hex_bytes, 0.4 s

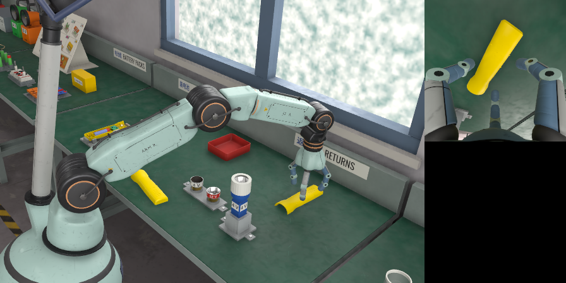R 329 815 1182, 0 100 0, 63 0 -78, 82, tips 0 -49 147, 43 24 146, -42 24 147. Base. Camera 866, 2 49 87, 100 -4 0

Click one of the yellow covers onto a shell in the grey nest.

7ED80A9648008008006C6800800800800800800800800800800800800
